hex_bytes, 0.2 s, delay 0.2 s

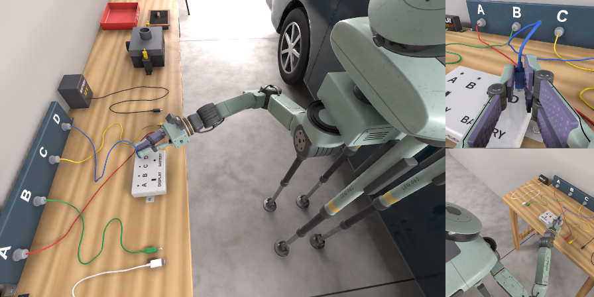R -232 585 404, -85 16 -49, -50 -1 86, 11. Base. Camera 1532, 4 81 58, 100 -4 0

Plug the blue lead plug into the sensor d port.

7C27FE80F8017DB803FFF800800800
